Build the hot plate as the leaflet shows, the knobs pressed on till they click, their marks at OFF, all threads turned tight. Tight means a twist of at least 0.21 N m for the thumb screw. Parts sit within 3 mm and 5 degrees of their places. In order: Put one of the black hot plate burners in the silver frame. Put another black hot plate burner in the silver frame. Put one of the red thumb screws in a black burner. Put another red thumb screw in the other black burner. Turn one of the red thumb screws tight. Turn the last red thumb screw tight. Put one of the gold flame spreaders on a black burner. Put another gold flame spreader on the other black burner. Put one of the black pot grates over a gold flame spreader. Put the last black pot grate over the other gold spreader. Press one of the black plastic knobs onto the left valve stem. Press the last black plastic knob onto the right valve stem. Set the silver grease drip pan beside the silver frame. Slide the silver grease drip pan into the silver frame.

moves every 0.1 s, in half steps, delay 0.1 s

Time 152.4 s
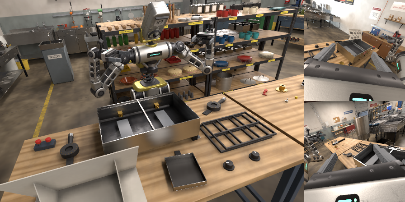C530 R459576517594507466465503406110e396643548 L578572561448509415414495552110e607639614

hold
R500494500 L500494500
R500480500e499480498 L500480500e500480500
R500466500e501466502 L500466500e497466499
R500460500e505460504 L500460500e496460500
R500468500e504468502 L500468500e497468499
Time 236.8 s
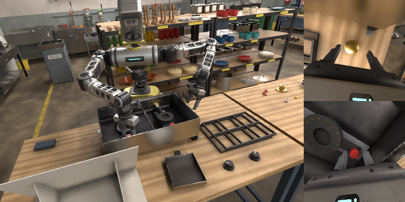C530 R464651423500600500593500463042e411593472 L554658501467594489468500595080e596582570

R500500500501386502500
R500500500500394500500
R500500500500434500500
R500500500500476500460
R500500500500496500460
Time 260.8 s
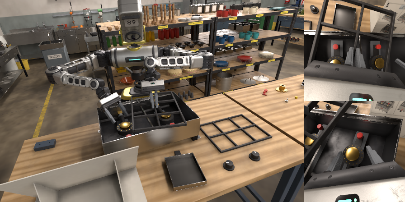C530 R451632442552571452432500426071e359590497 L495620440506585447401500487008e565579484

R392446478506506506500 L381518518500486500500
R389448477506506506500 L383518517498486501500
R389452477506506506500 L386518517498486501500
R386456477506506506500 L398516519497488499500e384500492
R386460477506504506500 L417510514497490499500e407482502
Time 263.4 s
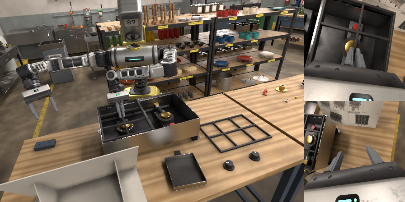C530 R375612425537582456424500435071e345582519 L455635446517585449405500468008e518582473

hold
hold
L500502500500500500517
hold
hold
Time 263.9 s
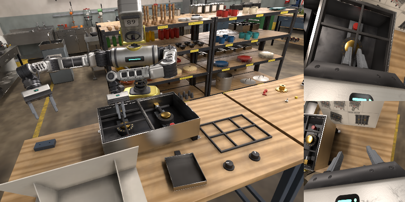C530 R375611426537582456424500435071e345582519 L455636446517584449405499468025e517583473

hold
L506484501502498499500
L514450503502494499500
L543436501501486502511e532450501
L585452501504476502500e564436505
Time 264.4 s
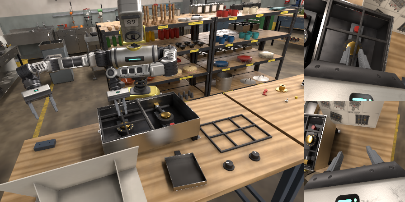C530 R375612426537582456424500435071e345582519 L457629447518585450406500465025e518580473

L616470501507468503500e586442510
L626476502507466503500e595452516
L627478503504466502500e598458524
L626482506506464501500e595476528
L628488505507464503500e596494532
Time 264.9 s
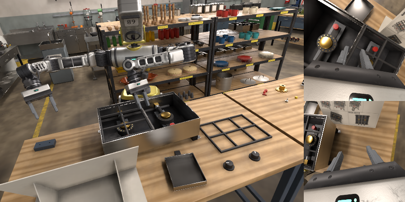C530 R375612426537582456424500435071e345582519 L488621447529587460420499440036e541566476

L627490503505464504500e597500538
L627494503505464504500e594502545
L625496504504464502500
L625498504504466502500
L625502504505466504500
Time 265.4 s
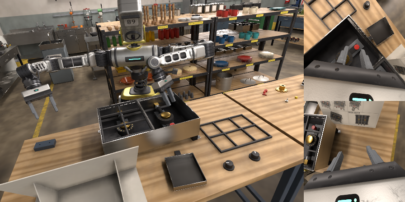C530 R375612426537582456424500435071e345582519 L522619448536590475444499417036e566566487

L624510503503466505500
L623518504502464503500
L620530503502464503500
L615540503502466503500
L610550502500466504500e534522547
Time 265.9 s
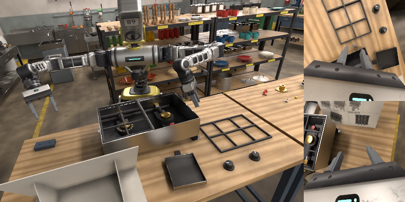C530 R375612426537582456424500435071e345582519 L555624449538592489474500404036e585573503

Re500492504 L605560503500466504500
L600568501500466504500
L595578502499466506500
L591582502499466506500
L589584503499466506500
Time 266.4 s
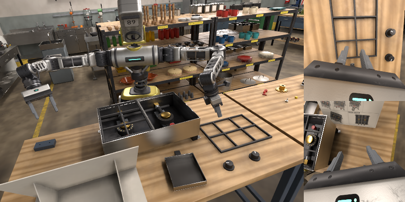C530 R375612426537582456424500435071e345581520 L582643449534594502506500400036e592580513

L581578501499468506500
L571568500498472504500
L549548500498480501500
L522522501
hold
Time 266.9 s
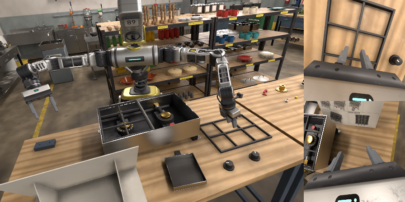C530 R375612426537582456424500435071e345581520 L601660450530595509530500405036e592586514

L499498498
hold
R500500500
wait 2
L507530500
L515556502501502502500
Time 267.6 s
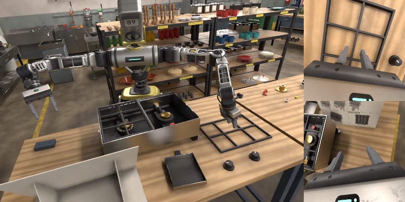C530 R375612426537582456424500435071e345581520 L601660450530595509530500404036e592586513

L514558503
L506542501
L500522500
hold
hold
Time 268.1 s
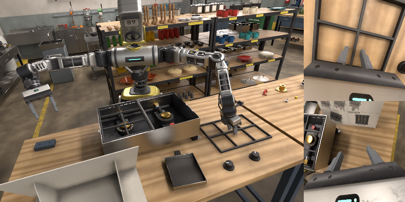C530 R375612426537582456424500435071e345581520 L603671450529595509529500404036e591590511

L500500500500500500464
hold
hold
hold
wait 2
L502466499
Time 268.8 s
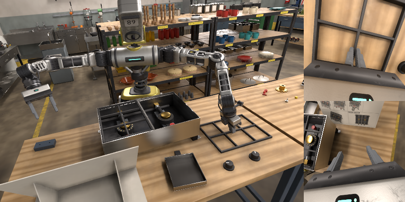C530 R375612426537582456424500435071e345581520 L603671450529595509529500404008e591590511

L502428499498504501500
L500388496497518499500
L495366496499534498500
L495364496499540498500
L493370497499540498500
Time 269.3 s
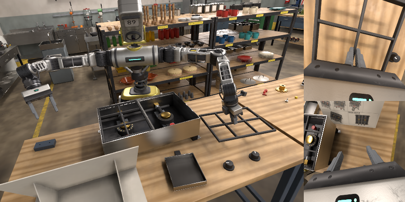C530 R375611426537582456424500435071e345581520 L603653450530595505515500401008e594585517

L473380503499540498500
L445390506500542500500e504474518
L415414511500542500500e503480512
L396440515499542498500e501488506
L385464520499542498500e499492498
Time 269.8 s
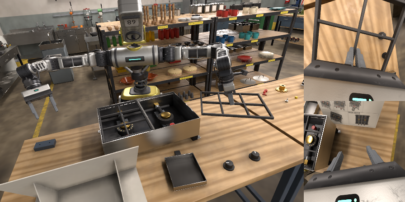C530 R375611425537582456424500435071e345581520 L592625451529595493476500403008e596579524

L381478520500542500500e495488489
L376488521500540500500e492486479
L376492521498542501500e486484471
L376496521500542500500
L376498521500542500500
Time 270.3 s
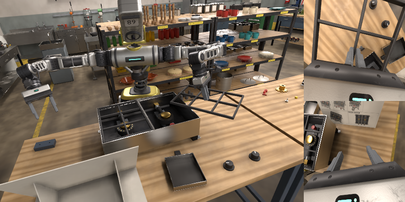C530 R375612425537582456424500435071e345581520 L561621456525595482441500419008e595576521

L376504521500542500500
L376508521498544501500
L377516522501544502500e460486436
L382520522501542502500e450488432
L395522521500536500500e447494434
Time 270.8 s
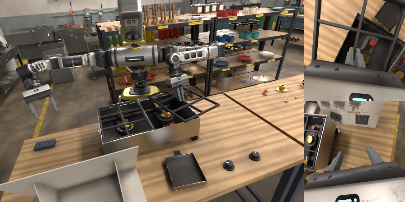C530 R375612425537582456424500435071e345581520 L529624462516595474414500449008e587573506

L414518516498530501500e450496446
L450508510498518501500e469496470
L482498504e489496490
Le497496499
hold
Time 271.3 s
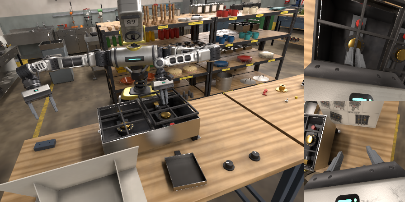C530 R375612425537582456424500435071e345581520 L512629465510595471405500469008e577573495

hold
hold
hold
L499506503
L499520503
L499522503
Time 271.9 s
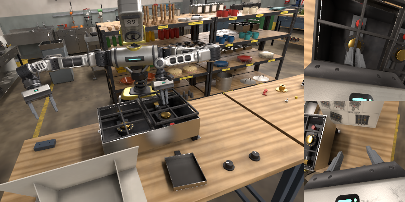C530 R375612425537582456424500435071e345581520 L512630465510595470405500468008e577573494

L498514501
L498510501
L499508503
L499502503
hold
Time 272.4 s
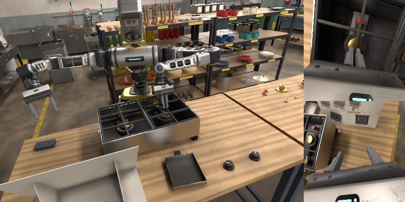C530 R375612425537582456424500435071e345581520 L512636465510595471405500468008e577576494

hold
L498502501500500500517
hold
hold
hold
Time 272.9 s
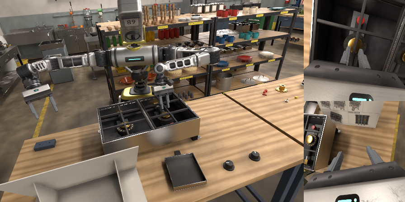C530 R375612426537582456424500435071e345581520 L511636465510595470405500468025e577576494

L500482488495498503500
L499448468485498507500e505476511
L490452476496510512531
L476498518523532518500
L461530548542548526500
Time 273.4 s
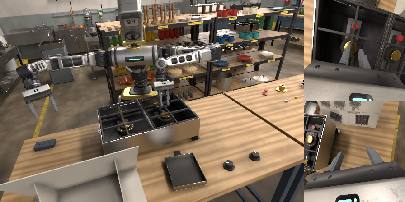C530 R375612426537582456424500435071e345581520 L510629462502595468404493473042e578573496

L451528554542552537500
L439510543533548550500
L430496532525544560500
L414486516516538570500
L492500498501498497500 B500500500
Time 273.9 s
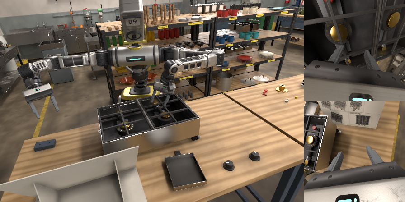C530 R377611426537582456424500435071e345581519 L499630471459591504409458509056e585581501

L541506486494484468507
hold
R509496499 L508502502
hold
R496502500 L497498499500500500493
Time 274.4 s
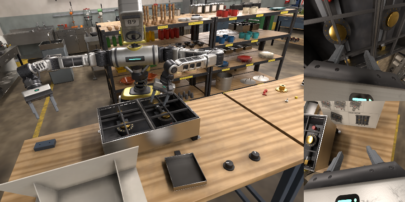C530 R376611425537582456424500435071e345581519 L501631470465594502407465506063e585582502

L497476483491500501500
L497442462479498501500
L485434457482506516500
L465446470491518534500
L450456480494526551500
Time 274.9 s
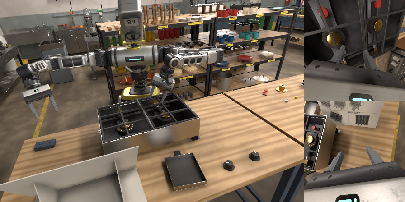C530 R375612425537582456424500435071e345581519 L498620464457590493410458513056e585579502

L441456480490528563500
L444450464483520567500
L456442440476506567500
L476440413467492561500
L497440393461478555500
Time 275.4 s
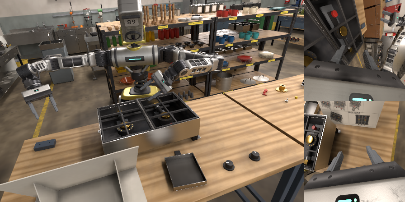C530 R376612425537582456424500435071e345581519 L485607453415552492449422536056e586589503

L523448377459466544500e500532507
L544462366461454532500
L564478365465448519500
L578494371470446509500
L580508391478450499500
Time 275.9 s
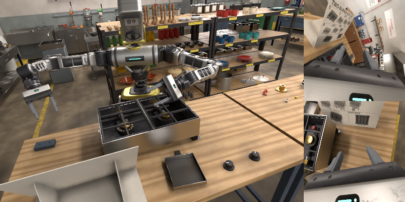C530 R376612425537582456424500435071e345580520 L495596419416515448457423548056e585598504

L573516417487458494500
L570520430492462491500
L558520445495468492500
L545516462497478492500
L540516473500484493500
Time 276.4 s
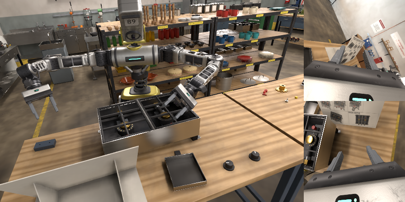C530 R376612425537582456424500435071e345580520 L513601399439512421438431537056e586590503

L538518474500484493500
L538518474499482491500
L536520475501484490500
L539520476502484492500
L563538468508476486500e482472486
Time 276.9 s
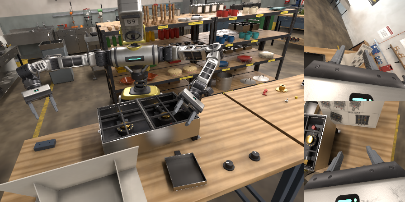C530 R376612425537582456424500435071e345580520 L523605392452515413429436528056e583574500

L593560456513464475500e469462477
L607574459517460471500e461462472
L601576472521464470500e458466470
L592576485524468471500e464482473
L582572496526474474500e478500480
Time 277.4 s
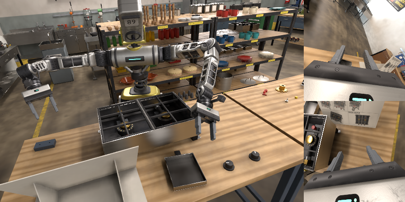C530 R376612425537582456424500435071e345581519 L547621383486535407412453496056e575566494

L573574504530480476500e486510485
L567570510531482478500e488516484
L558568518532486480500e489514486
L550568523536490482500e490516487
L547566527536490482500e489520486
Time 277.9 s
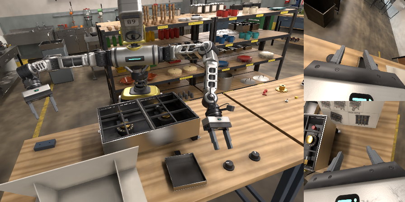C530 R376611425537582456424500435071e345581519 L566640386511559420407477470056e571569490

L546568532538492486500e493528488
L544572541544496487500e499540491
L534566543541498491500e506546499
L517538527526500496500
hold
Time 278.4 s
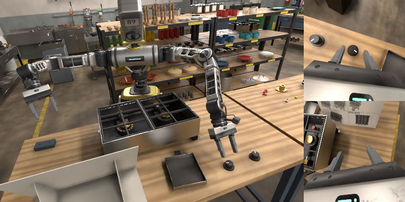C530 R376612425537582456424500435071e345581520 L577658395522581446408500462056e570577488

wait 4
L500500500
hold
hold
L498528485500498500500e489536490
Re499500498 L496556474e476566480
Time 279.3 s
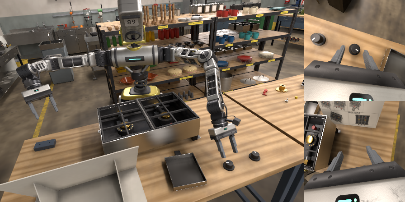C530 R376612425537582456424500435071e345581519 L577658395522582447408500462056e570579488

L498562482500498500500e478562488
L500544493e488542496
L501522497e496526500
L499506498
hold
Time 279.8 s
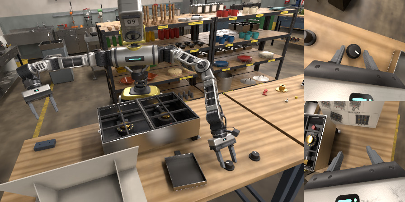C530 R376612425537582456424500435071e345581519 L576669392523582448408500461056e566592485

hold
hold
L500500500500500500460
L500500500500500500460
L500500500500500500461
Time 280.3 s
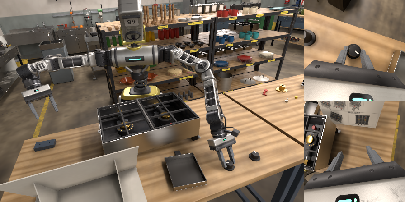C530 R376612425537582456424500435071e345581519 L576669391523582447408500461033e566592485

hold
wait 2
L498466504
L490430511e534460521
L471414532
L451416554
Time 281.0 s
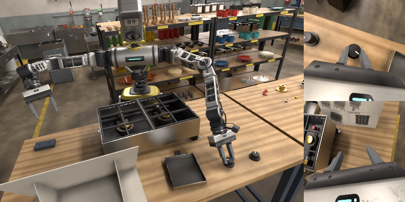C530 R376612425537582456424500435071e345581519 L575662392523582447408500461032e570587487

L441418565
L438420567
L437422570
L437422570e518452533
L436420568
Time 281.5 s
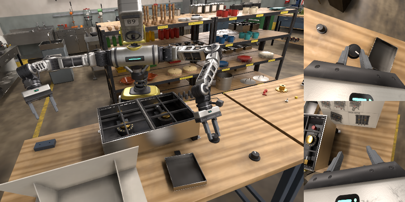C530 R376612425537582456424500435071e345581519 L560640409523582447408500461032e581573498

L436420568
L436422568
L439424569
L447432562
L455444549
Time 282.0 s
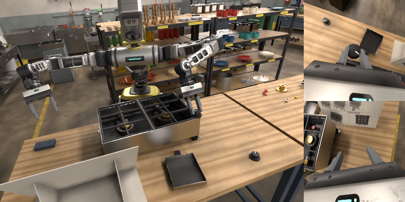C530 R376612425537582456424500435071e345581519 L544619427523582447408500461032e583563505

L475470528
L491490508
L498500501
hold
B499500501
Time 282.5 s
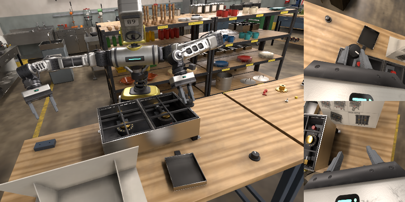C530 R376612425537582456424500435071e345581519 L538611434523582447408500461032e583559506

B491500506
B476500516
B461499527
R501494506 L503496508 B450498534
B446498536
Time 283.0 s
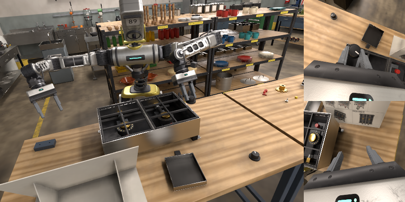C530 R381612430539582458427501432071e347581523 L543611446525582449410500456032e585559520

B450499534
B460499527
R501502497 B475499517
R498504497 L499502494 B490500508
B493500511
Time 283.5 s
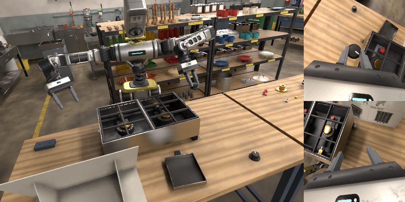C530 R395611445543582462434500424071e350581533 L554611479530582451415500447032e587559557

B484500524
R504498502 L501498506 B470499540
B459498553
R502496503 L501496506 B451497563
B447497570
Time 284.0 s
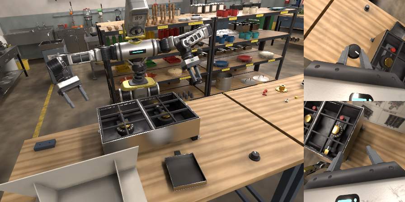C530 R409612449547582468443500418071e355581532 L563611500536582455422500438032e588559581

L501500502500498500500 B446497572
R501498502 B448497570
B452497564
R499502498 L498500497 B459497555
B468498543
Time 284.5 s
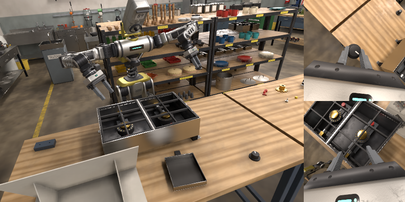C530 R440611466554582481466500406071e366581532 L576611555546582466441500419032e578559639

R498502497 B478499530
R498502497 L500502496 B490500514
R496502498 L499502494 B502500507
B512500512
B520501525
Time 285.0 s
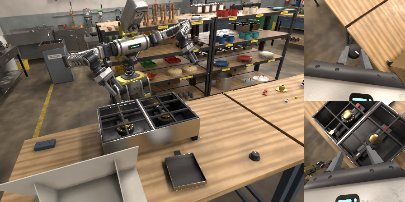C530 R450611473556582486476500403071e370581532 L576611575549582471449500414032e571559659

R506502499 L504502502 B527501537
R507500500 B534502547
B542502556
B548503563
L504502500 B552503570
